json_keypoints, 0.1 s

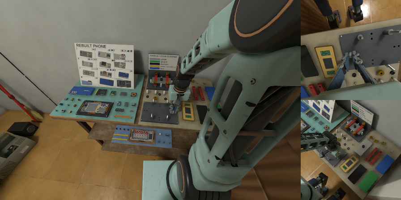R 378 -7 28, 0 1 -100, 0 100 1, 13. Base. Head 0 49. Camera -2 135 559, 66 0 -75, 0 -100 0
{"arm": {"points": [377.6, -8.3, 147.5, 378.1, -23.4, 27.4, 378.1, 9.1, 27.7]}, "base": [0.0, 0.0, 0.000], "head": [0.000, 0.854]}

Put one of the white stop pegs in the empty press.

{"arm": {"points": [377.5, -7.9, 147.5, 378.1, -17.2, 27.5, 378.1, 2.8, 27.6]}, "base": [0.0, 0.2, 0.000]}
